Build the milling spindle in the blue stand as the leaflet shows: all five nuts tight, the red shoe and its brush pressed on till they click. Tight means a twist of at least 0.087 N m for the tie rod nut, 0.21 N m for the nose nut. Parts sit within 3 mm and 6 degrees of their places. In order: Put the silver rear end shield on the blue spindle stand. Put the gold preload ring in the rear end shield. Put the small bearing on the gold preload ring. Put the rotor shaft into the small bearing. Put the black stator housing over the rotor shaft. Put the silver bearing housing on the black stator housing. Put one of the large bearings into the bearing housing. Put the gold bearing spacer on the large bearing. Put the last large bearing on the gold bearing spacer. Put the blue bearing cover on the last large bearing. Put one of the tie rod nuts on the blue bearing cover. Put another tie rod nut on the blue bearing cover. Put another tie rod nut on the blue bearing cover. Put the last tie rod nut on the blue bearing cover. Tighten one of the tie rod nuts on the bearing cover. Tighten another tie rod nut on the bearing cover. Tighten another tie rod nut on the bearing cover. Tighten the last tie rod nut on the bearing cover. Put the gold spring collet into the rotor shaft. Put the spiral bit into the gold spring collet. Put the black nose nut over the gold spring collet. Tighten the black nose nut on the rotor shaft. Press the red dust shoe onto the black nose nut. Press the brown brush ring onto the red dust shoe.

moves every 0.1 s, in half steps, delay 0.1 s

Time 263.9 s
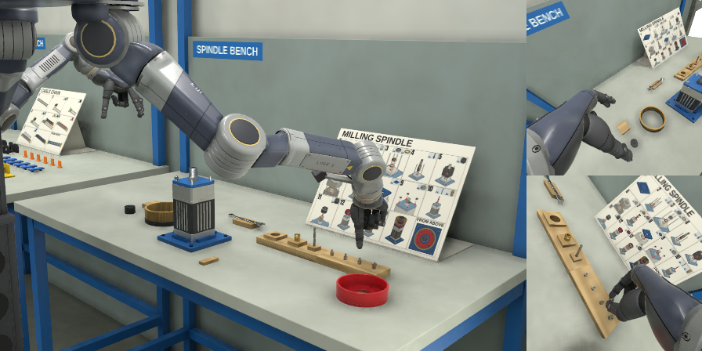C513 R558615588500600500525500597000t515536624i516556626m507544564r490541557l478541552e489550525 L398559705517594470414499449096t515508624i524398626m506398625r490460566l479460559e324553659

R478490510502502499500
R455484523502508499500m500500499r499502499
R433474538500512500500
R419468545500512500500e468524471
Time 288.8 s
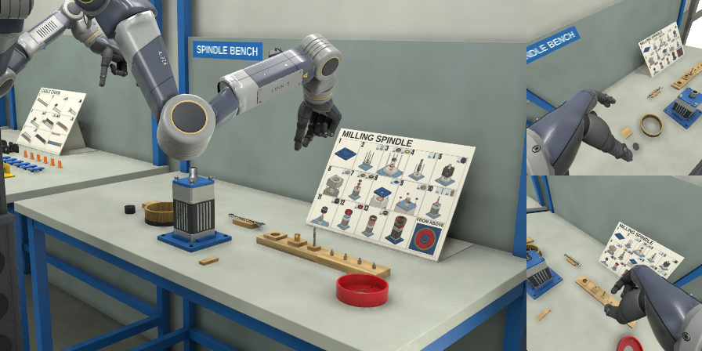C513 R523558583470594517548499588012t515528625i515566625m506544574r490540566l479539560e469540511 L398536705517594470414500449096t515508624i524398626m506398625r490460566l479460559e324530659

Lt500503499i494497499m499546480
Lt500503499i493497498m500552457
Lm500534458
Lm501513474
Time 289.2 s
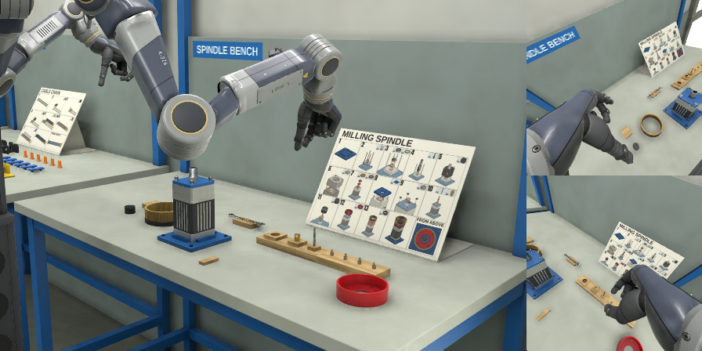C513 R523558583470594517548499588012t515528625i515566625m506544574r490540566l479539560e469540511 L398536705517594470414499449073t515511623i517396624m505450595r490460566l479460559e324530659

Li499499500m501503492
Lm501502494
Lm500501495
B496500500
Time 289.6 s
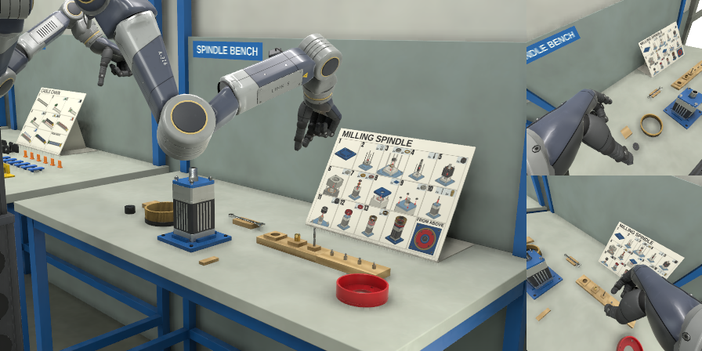C513 R523558583470594517548499588012t515528625i515566625m506544574r490540566l479539560e469540511 L398536705517594470414500449072t515512623i515394624m506457576r490460566l479460559e324530659

B484500499
B469500499
B461500499
B464500499
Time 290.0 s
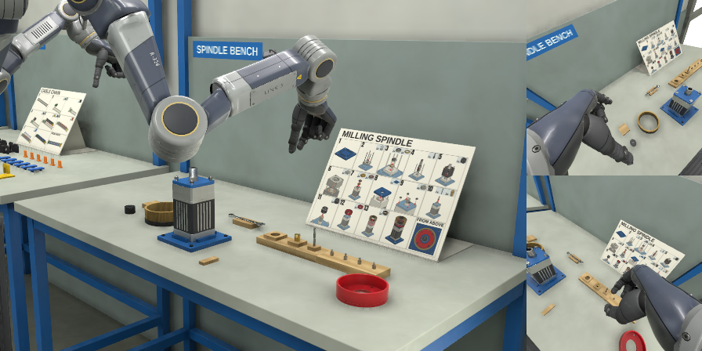C513 R518559578470594516548500587012t515528625i515566625m506544574r490540566l479539560e464540506 L393537700516594470414499449072t515512623i515394624m506457575r490460566l479460559e319530654

L493496492 B477500499
hold
hold
hold
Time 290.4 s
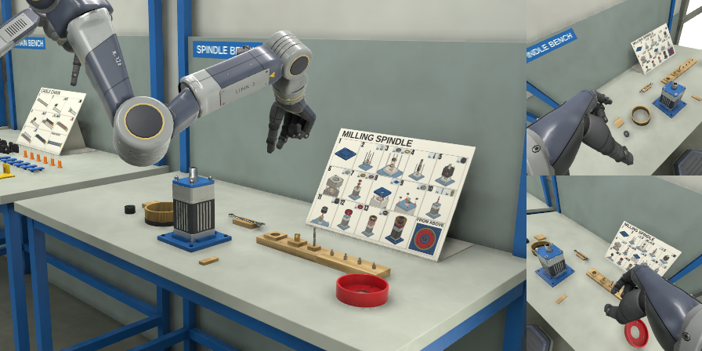C513 R509557568471594518549498587012t515528625i515566625m506544574r490540566l479539560e456540498 L384535690518594471414501449072t515512623i515395624m506457575r490460566l479460559e312530647

R507504506
hold
hold
hold
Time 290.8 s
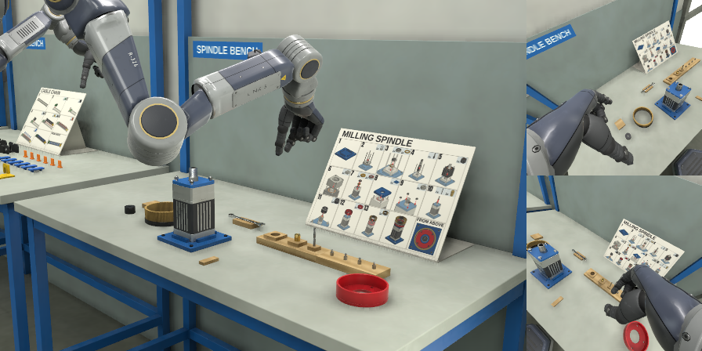C513 R512558571471594517549499587012t515528625i515566625m506544574r490540566l479539560e456540499 L387536693517594470414499449072t515512623i515395624m506457575r490460566l479460559e313530647

hold
hold
hold
L500500500e487492500
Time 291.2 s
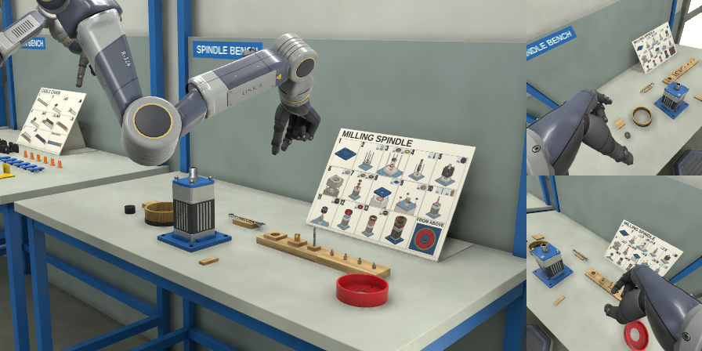C513 R511558571471594517549499587012t515528625i515566625m506544574r490540566l479539560e457540499 L387536693517594470414500449072t515512623i515395624m506457575r490460566l479460559e313530647

Le465472504
R493496492 Le451454506
Le448442509
Le450436510
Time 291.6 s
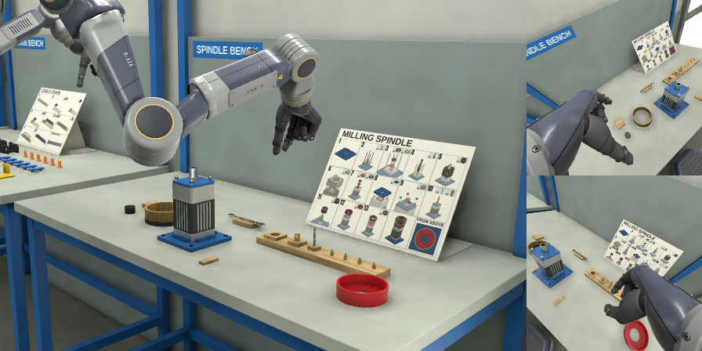C513 R511558570471594517549499587012t515528625i515566625m506544574r490540566l479539560e457540499 L387536692517594470414499449072t515512623i515395624m506457575r490460566l479460559e306524648

Le457432510
Le460430508
Le464426507
R499498496 L499498496e474424510
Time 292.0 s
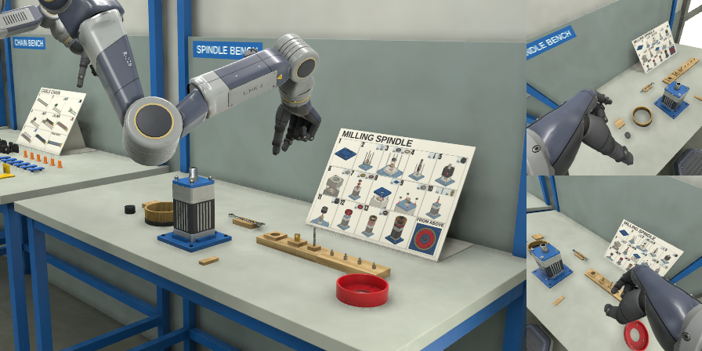C513 R512558571470594517549500587012t515528625i515566625m506544574r490540566l479539560e457540499 L387536693517594470414499449072t515512623i515395624m506457575r490460566l479460559e295505650

Le478420508
Le485434506
hold
hold
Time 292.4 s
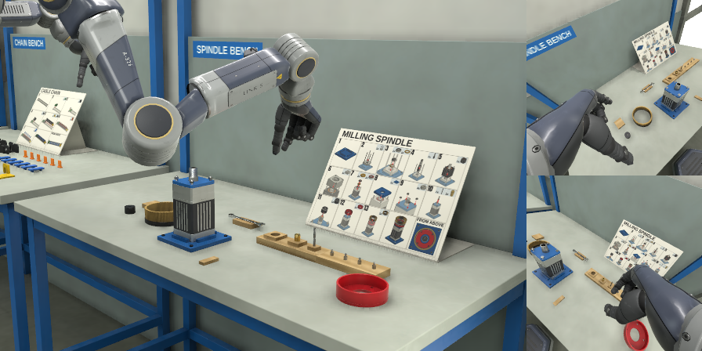C513 R512558571471594517549499587012t515528625i515566625m506544574r490540566l479539560e457540499 L387536693517594470414499449072t515512623i515395624m506457575r490460566l479460559e291492651

hold
hold
L499500496500498500500t500497501i500501500
L508506488501490502500t500486502i500509502
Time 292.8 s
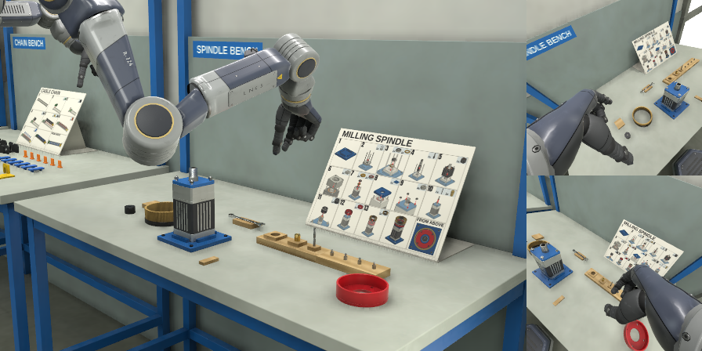C513 R512558571471594517549500587012t515528625i515566625m506544574r490540566l479539560e457540499 L387536693517594470414499449071t515512623i515395624m506457575r490460566l479460559e291493651

L518514478501482504500t500484500i500511501
L529522470500470506500t500487498i500515496e500470506
L539530462499460509500t500492494i500512493
L545534455502458510500t500490487i500514483e523468528
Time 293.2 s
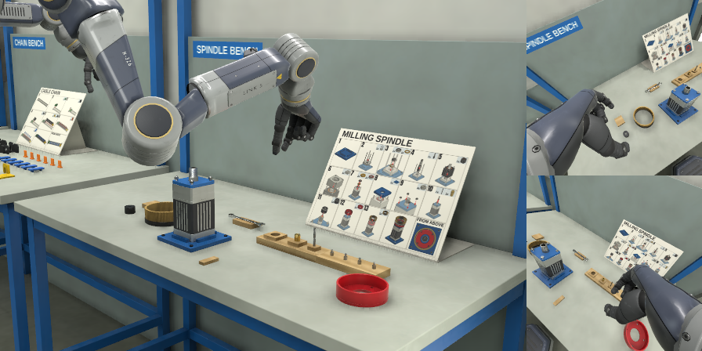C513 R511558571471594517549499587012t515528625i515566625m506544574r490540566l479539560e457540499 L393541687518595474427495432045t516495622i516413621m506457575r490460566l479460559e292487653

L547534455501456508500t501489485i501512486e537488535
L548536452499452509500t501489488i501510491e555512545
L552538451500448511500t501488494i501510498
L555538452502446510500i501512500
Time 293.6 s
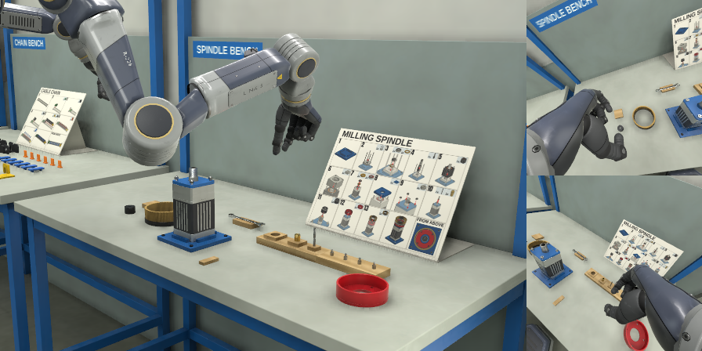C513 R512558571471594517549499587012t515528625i515566625m506544574r490540566l479539560e457540499 L404549677519596480455491411024t517481607i517427608m506457575r490460566l479460559e303489662

L555538452502444510500t501489499i501508500
L556540451502444512500i501506499e643550547
L556542451502446512500e653544532
L556542449502446512500t500501500i500501499
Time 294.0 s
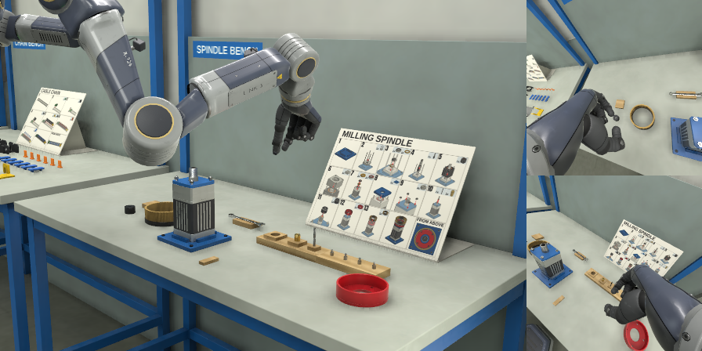C513 R512558571471594517549500587012t515528625i515566625m506544574r490540566l479539560e457540499 L416558667517598489495490401009t518470606i518436608m506457574r490460566l479460559e332500671

L553540448500446513500t499504499i500504499m500500499r500500499
L553540448500446511500t500499500i500501500m500499500r500500499
L553542448500446511500t500499499i500502499e633542461
L554542450500448513500t500500501i500500501m500500501r500500501e624534449
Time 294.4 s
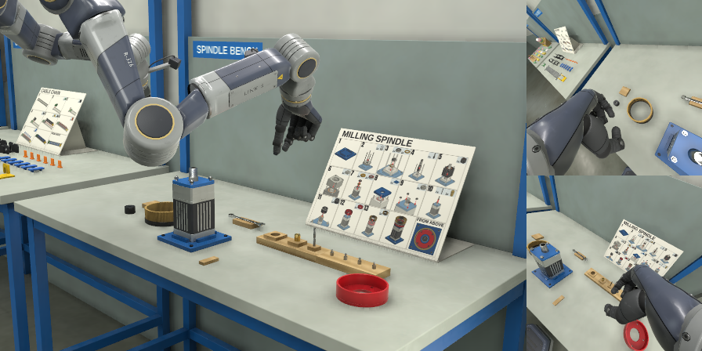C513 R512558571471594517549500587012t515528625i515566625m506544574r490540566l479539560e457540498 L429568656512599495536492407009t517471606i518438607m506456574r490460566l479460559e363511666

L555540452500448513500t500501500i500501500e615530438
L554540450500448511500t500497499i500504499m500500499r500500499l500500499e604524431
L552540451502448510500t500498500i500500499m500499500r500499500l500501500e598516425
L546540457501454508500t500497499i500502499m500500499r500500499e585510425
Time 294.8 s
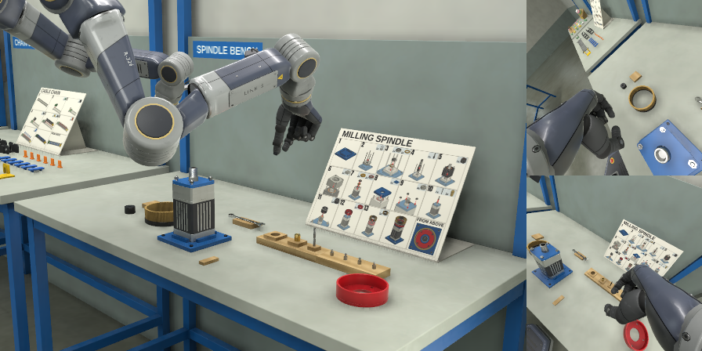C513 R512558570471594517549500587012t515528625i515566625m506544574r490540566l479539560e456540498 L439576647504600499566496425007t517470606i518439607m506457574r490460566l479460559e381516656

L538540464500462506500t500499501i499498501m500500501r500500501e570504431
L523540476500476504500
L507542491500490500500
L499530498499496498500i500499500
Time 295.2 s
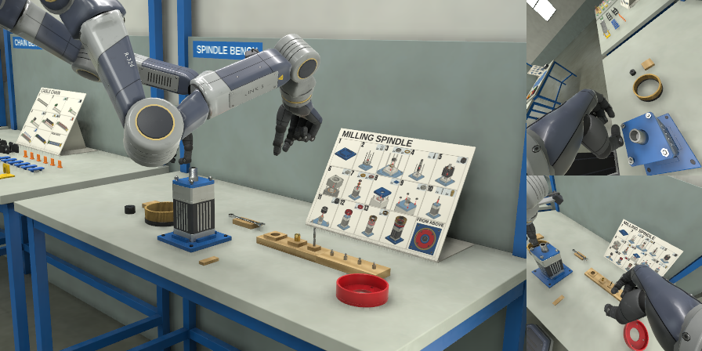C513 R512558570470594517549499587012t515528625i515566625m506544574r490540566l479539560e456540498 L447586640499600500582500443006t517468607i518438608m506456574r490460566l479461559e396518640

L496512501
hold
hold
hold
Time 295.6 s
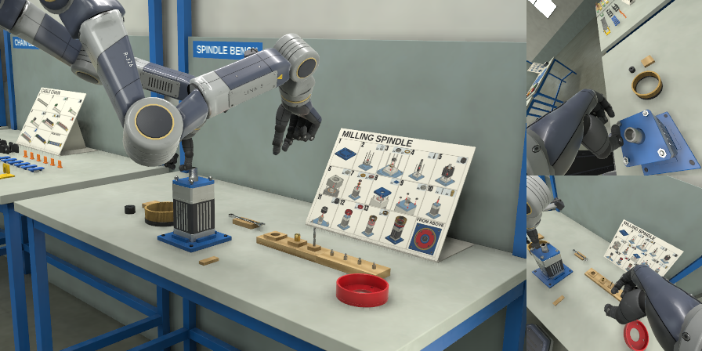C513 R512558571470594517549499587012t515528625i515566625m506544574r490540566l479539560e456540499 L447588640500600499583500444007t517468607i518437608m506456574r490460566l479461559e396519639

hold
hold
L494496502
hold
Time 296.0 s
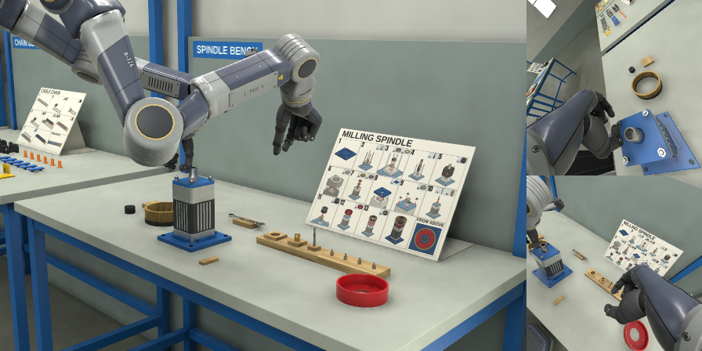C513 R512558570470594517549499587012t515528625i515566625m506544574r490540566l479539560e456540498 L447588640500600499583500444007t517468607i518437608m506456574r490460566l479461559e396519639

hold
L496500500
hold
L496502500
L494514496
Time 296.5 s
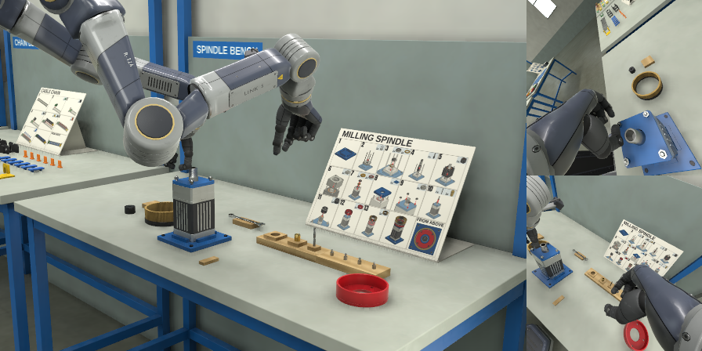C513 R512558570470594517549499587012t515528625i515566625m506544574r490540566l479539560e456540498 L446588640500600500583500444007t517468607i518437608m506456574r490460566l479461559e396519639

L493526494502500499500
L493528494
L494522496
L496512500
